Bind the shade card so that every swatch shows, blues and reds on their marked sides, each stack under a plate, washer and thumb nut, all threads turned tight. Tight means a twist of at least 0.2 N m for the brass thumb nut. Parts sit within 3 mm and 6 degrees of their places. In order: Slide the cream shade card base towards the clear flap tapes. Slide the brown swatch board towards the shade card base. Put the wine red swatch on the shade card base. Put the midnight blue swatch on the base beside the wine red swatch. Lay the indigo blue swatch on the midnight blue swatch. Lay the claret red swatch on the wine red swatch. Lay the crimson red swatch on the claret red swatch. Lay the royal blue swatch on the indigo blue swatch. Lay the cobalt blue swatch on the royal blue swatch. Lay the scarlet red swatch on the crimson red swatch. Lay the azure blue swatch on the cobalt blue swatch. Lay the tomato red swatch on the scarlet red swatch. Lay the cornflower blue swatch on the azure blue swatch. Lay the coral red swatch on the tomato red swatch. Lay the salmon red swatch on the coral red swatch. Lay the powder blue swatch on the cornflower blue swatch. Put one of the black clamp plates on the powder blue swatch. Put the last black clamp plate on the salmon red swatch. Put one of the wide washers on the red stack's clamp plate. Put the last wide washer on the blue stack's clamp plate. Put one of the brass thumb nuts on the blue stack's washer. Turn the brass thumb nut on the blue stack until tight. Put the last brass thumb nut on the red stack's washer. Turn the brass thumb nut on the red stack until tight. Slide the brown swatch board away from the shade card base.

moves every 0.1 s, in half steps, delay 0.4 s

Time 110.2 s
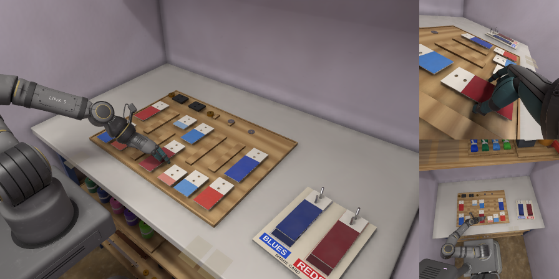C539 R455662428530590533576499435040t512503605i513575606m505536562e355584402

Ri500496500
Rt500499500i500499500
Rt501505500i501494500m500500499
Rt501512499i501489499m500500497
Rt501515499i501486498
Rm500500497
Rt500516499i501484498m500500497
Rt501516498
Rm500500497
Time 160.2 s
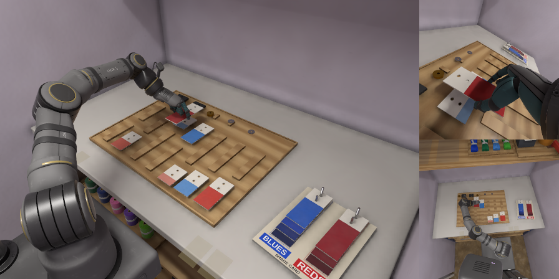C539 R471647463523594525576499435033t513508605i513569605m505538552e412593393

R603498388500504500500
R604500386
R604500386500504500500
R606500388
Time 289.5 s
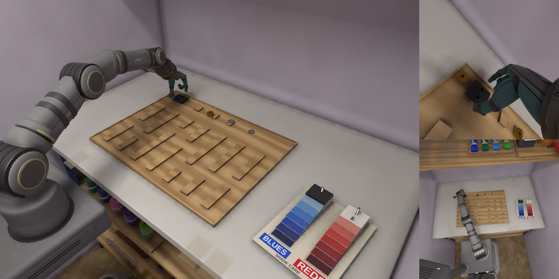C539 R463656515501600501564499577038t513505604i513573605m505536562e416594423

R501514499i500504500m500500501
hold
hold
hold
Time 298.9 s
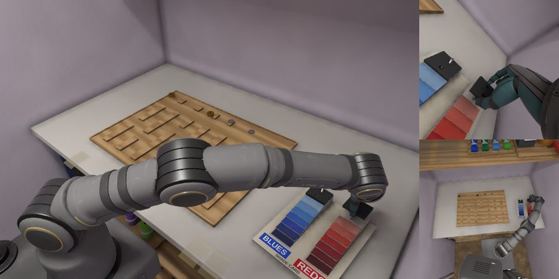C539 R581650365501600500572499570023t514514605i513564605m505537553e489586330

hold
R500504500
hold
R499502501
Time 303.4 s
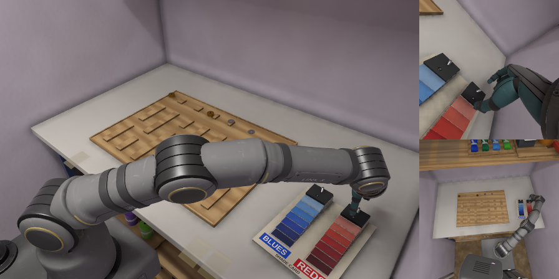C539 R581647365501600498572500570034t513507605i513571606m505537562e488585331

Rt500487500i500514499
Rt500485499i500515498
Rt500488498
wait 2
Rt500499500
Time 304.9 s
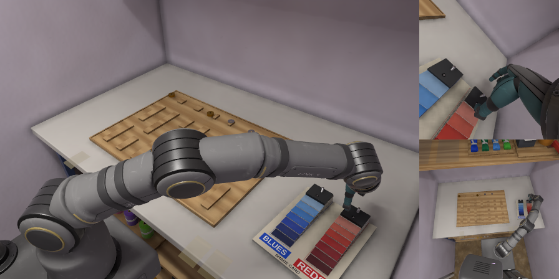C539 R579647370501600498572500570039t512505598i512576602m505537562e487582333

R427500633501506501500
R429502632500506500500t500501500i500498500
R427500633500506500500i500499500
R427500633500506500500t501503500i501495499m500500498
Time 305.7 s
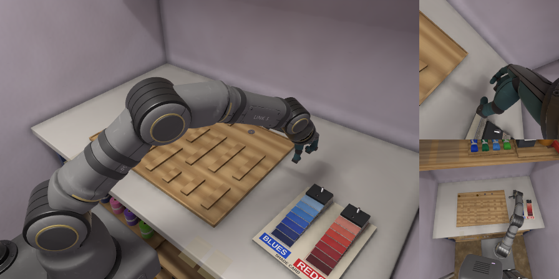C539 R557647409501600499576500565023t513514590i514563591m505537562e476572353

R427506633500506500500t500499500
R429514629500506500500
R433530622500506500500
R440546606500506500500
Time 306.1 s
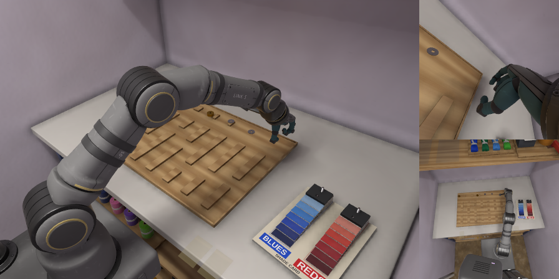C539 R546647430500600500578500562019t513517590i514560591m505536562e470573365

R457560578
R473562550
R489552523
R496534507
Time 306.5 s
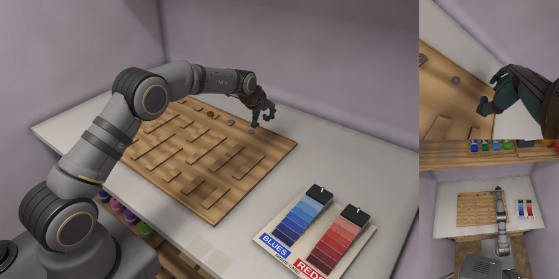C539 R535649450500600500580500560021t513516591i514562591m505537562e464579378

R499518501
hold
hold
hold
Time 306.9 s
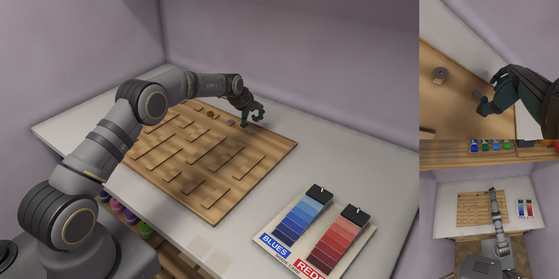C539 R529658460500600499581501558021t513516590i514562591m505537562e462588385

hold
hold
hold
R503498497
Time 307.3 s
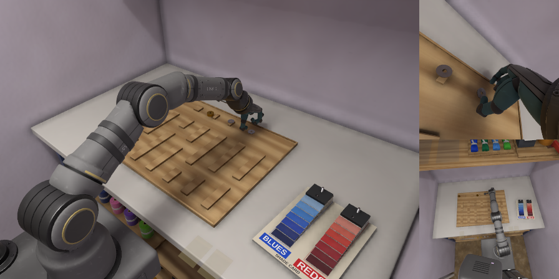C539 R529661461500600499581500558021t513516590i514562591m505537562e462589386

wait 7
R501510499
R503520497
R503528497
R503528497
R501526499
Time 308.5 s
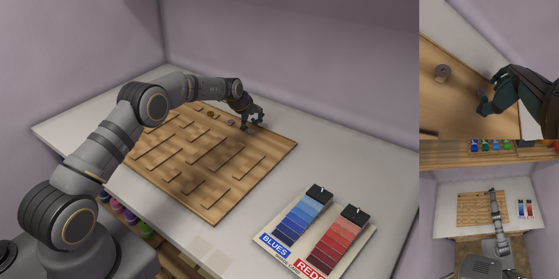C539 R529661461500600499581500558021t513516590i514562591m505537562e462589385

R501520499
hold
hold
hold
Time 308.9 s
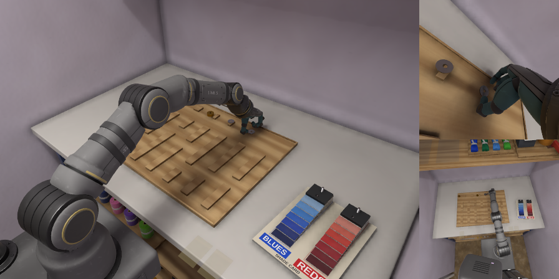C539 R529665460500600499581500558021t513516590i514562591m505537562e463591386

Rt501505500i500496501
hold
Ri500496501
R499504499t500503500i500495500
Rt500502500
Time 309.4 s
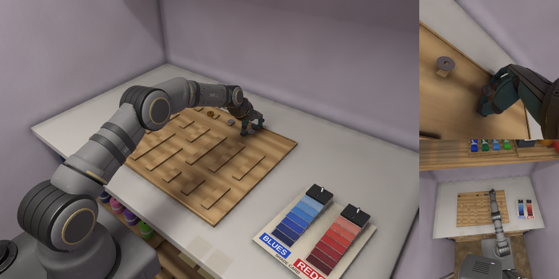C539 R529666460500600500581500558021t513516590i514562591m505537562e463592386

Ri500495500
Rt500502500i500495500
Rt501502500i501495500
Rt501503500i501495500
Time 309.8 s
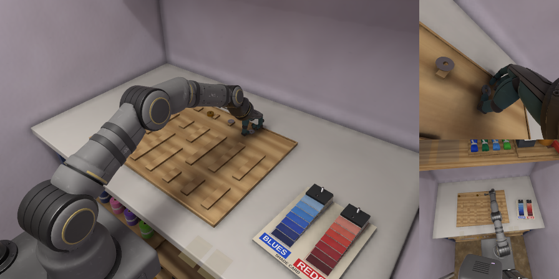C539 R530666460500600500581500558015t514521590i514559591m505537562e463592386

Rt500499500i500495500
Rt500500499i500499500
Rt500502499i500497499m500500498
R499502499t500503499m500500497
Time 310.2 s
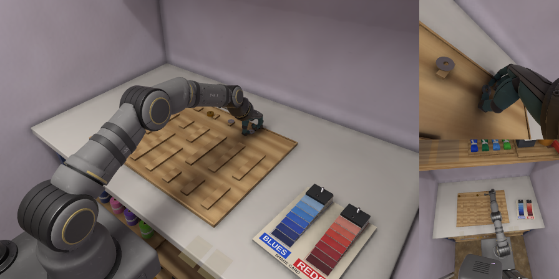C539 R529666460500600500581500558010t514523591i515555591m505537562e463592386

R499498499t500504499i500496499
R499492499m500500497
R499484499i501496499m500500497
R500470497
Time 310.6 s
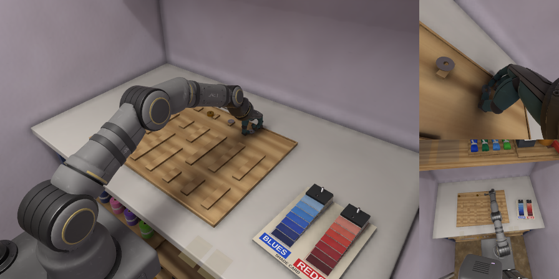C539 R529666460500600500581500558010t514523590i515554591m505537562e463592386

R503450494
R511432483500502500500m500500497
R521414465
R536416438
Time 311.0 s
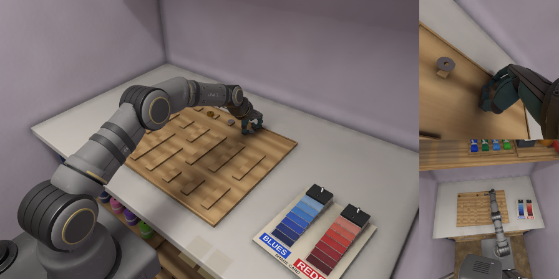C539 R529666460500600499581500558009t514523591i515554592m505537558e463591386

R553432409500504500500
R564456387
R573478372500504500500
R576490367
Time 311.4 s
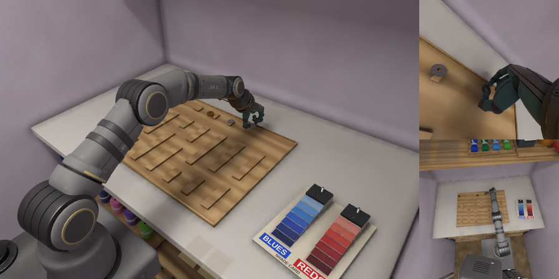C539 R530657459500600500582500558009t514523591i515554592m505537555e462586384

R579496364500504500500
R579498364
R577500362500504500500
R577500362500504500500
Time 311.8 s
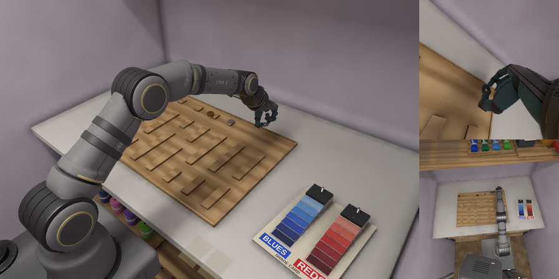C539 R539648443500600500583500556009t514523591i515554592m505537554e465576375

R577500362500504500500
R579498364500504500500
R579498364500504500500
R577498365
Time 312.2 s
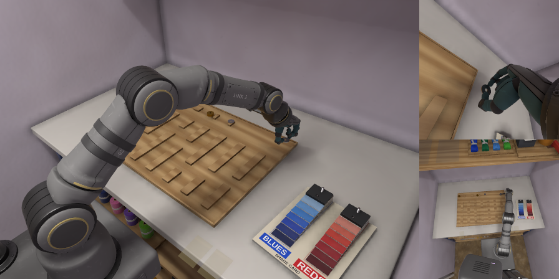C539 R551648422500600500584500555009t514523591i515554592m505537554e471572364

R577500365500504500500
R577502365
R576504370500504500500
R567508381
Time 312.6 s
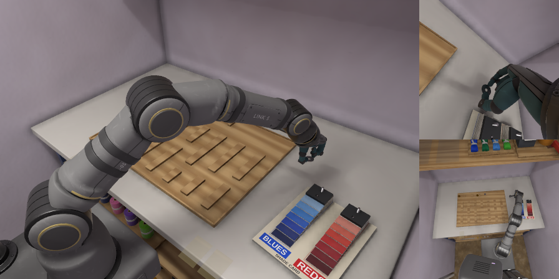C539 R564648401500600500585500553009t514523591i515554592m505537554e477572352

R555512402
R538516431500502500500
R521518462
R508516486
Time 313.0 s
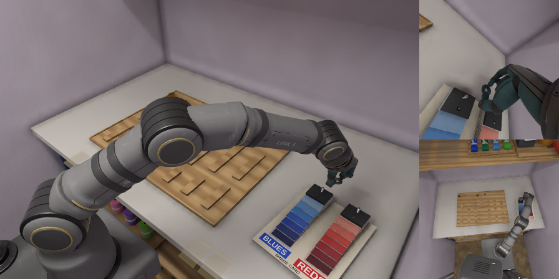C539 R576648380500600500586500552009t514523591i515554592m505537554e484577342

R503514497
R501510501
hold
hold
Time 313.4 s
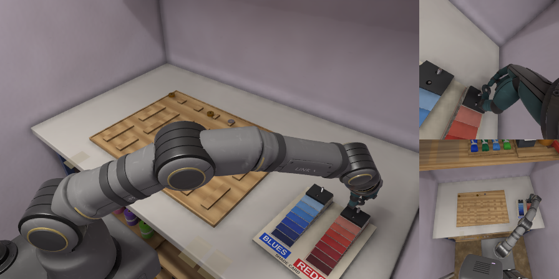C539 R583650367500600500586500551009t514523591i515554592m505537554e488583336

hold
hold
hold
hold
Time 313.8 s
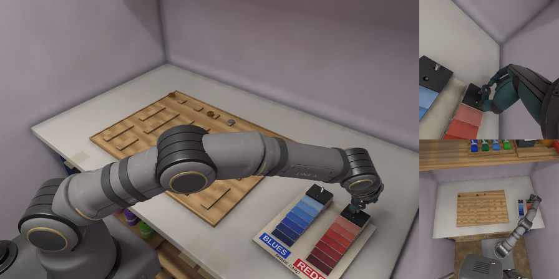C539 R584652366500600500586500551009t514523591i515554592m505537554e488584336

R499500501
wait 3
Rt501504499i500495498
hold
hold
R500502500504500501500
R501506499510500501500
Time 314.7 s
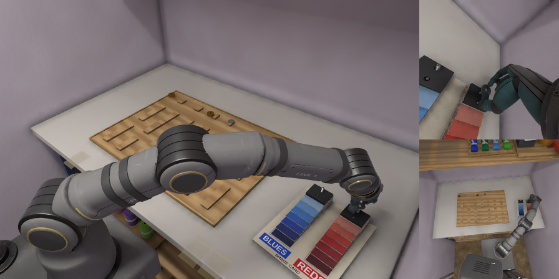C539 R583652367500600500586500551009t514523591i515554592m505537554e488584336

R501510499
R503512500507500501500
R501510501
R500506500
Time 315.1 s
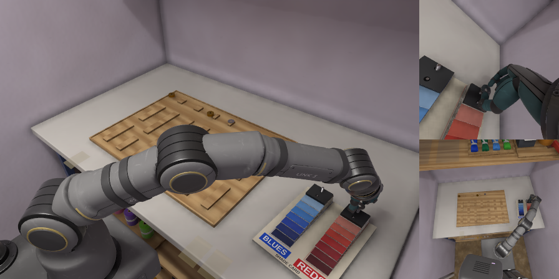C539 R583652367500600501586500551009t515523591i515553592m505537554e488584336

R499504499
hold
R499502501
hold
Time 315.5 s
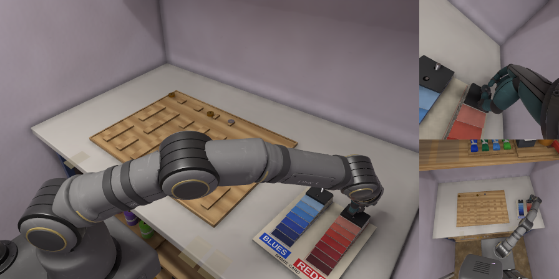C539 R584654367499600505586498551009t515523591i515553592m505537554e489586334

R500502503
R500502500
R500504500
hold
hold
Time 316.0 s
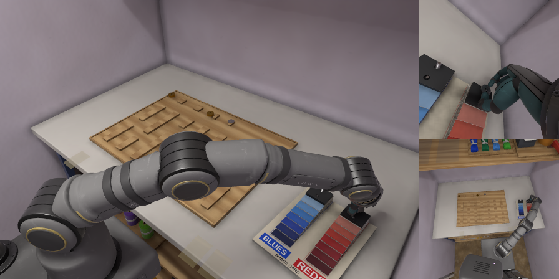C539 R584655367499600505586498551009t515523591i515553592m505537554e489586334

hold
hold
R500504500
R500508500
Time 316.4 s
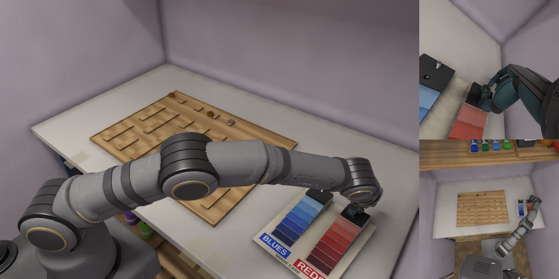C539 R584655367499600505586498551009t515523591i515553592m505537554e489586334

R501512501
R501512501
hold
R500504500
hold
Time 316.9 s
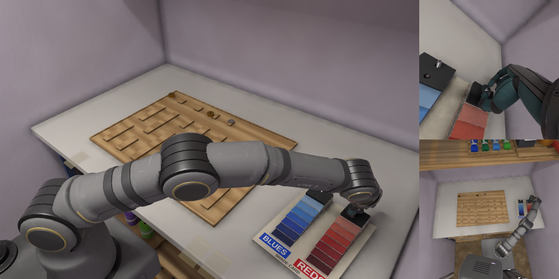C539 R584656366499600505586498551009t515523591i515553592m505537554e489587334

hold
Rt499503499i500497499
Rt500501500i500499500
Rt500499500i500501500
Rt500498500
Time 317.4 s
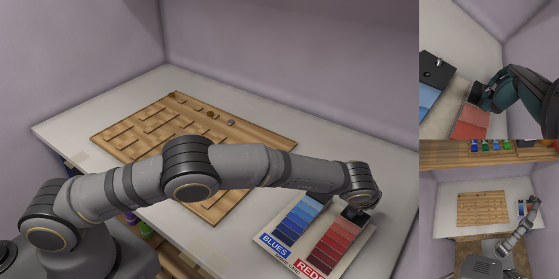C539 R584657367499600505586498551009t515523591i515553592m505537554e490588334

Rt500497500i500502500
Rt499496500i499506500m500500501
Rt499493500i499508499m500500503
Rt499492501m500500505
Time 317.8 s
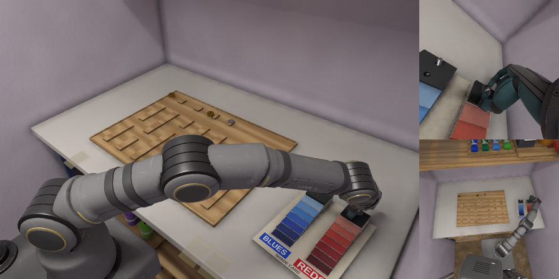C539 R584657367499600505586498551010t515523591i515553592m505537554e490588334

Rt499494500m500500505
Rt499496499i500502500m500500505
R499498501
R496480507
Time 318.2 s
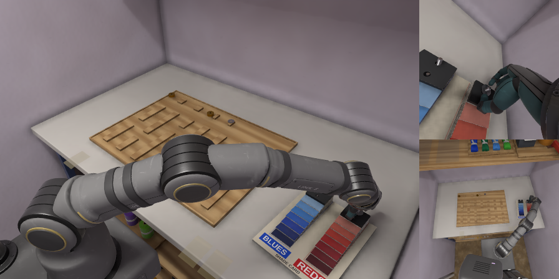C539 R584658367499600505586498551017t514519591i514559592m505537555e490588334

R490460516t500500499
R473446541500496500500t501503500
R455446568499494499500
R437458595499490499500
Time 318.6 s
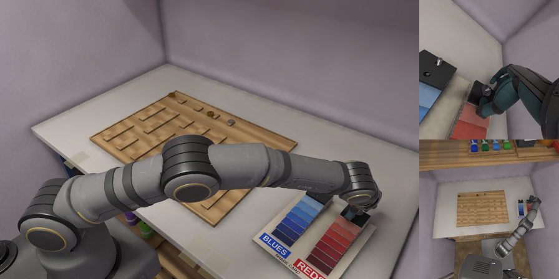C539 R584658367499600505586499551024t513513590i514563591m505537561e490588334

R426474612497490500500t500502500
R419488622499488501500
R416496625499488501500
R416498628500488500500
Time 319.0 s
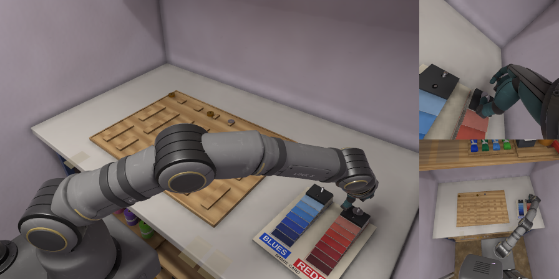C539 R581651371499600505586498552023t514514590i514563591m505537562e487582336

R417498626499488499500
R417498626499488499500
R416500628497488500500
R414500626499488501500
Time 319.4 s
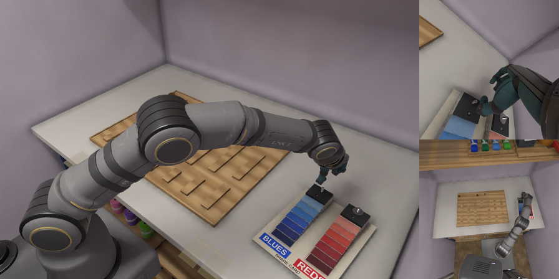C539 R569648389499600504582499557021t514516590i514563591m505537562e481574343

R414500626499488501500
R416500625500488500500
R417500626499488499500
R417500626499488499500
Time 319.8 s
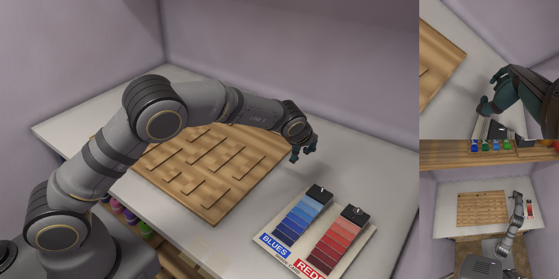C539 R556648409500600503579499562021t514516590i514563591m505537562e475570352

R417498626499488499500
R416498625499488499500
R417500626500488500500
R417502626500490500500
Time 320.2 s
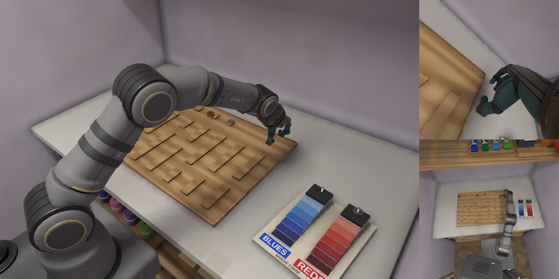C539 R542648429499600502574499567021t514516590i514563591m505537562e470570362

R417508626500490500500
R419520619499490499500
R427534608499490499500
R444548582499490499500
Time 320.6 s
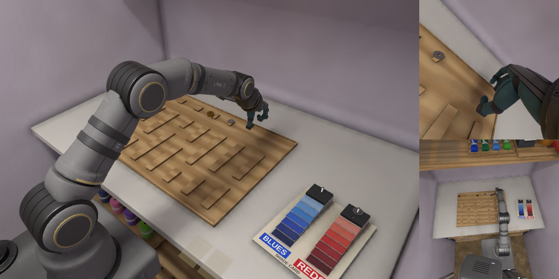C539 R529648448500600501570500571021t514516590i514563591m505537562e464573373

R465554552
R482546527
R493532510
hold
